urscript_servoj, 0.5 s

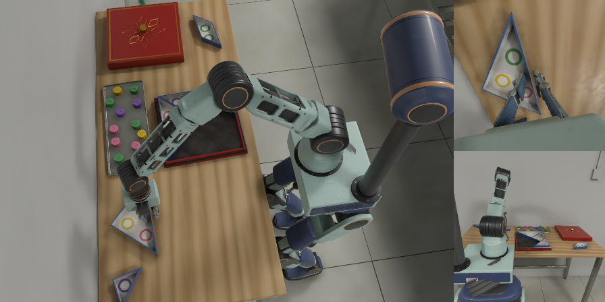R joints 6 44 20 90 -18 49 -75, 572 76 35, 0 0 -100, -100 -10 0, 22. Torso joints 311. Base. Camera 398 621 1378, -6 -48 -88, -99 15 -1
servoj([0.1016, 0.7697, 0.3443, 1.5792, -0.3123, 0.8476, -1.3094])
rq_move(214)
set_torso([0.311])
set_base([0.000, 0.000, 0.0000])

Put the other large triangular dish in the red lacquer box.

servoj([0.1006, 0.7725, 0.3433, 1.5786, -0.3128, 0.8460, -1.3087])
rq_move(255)
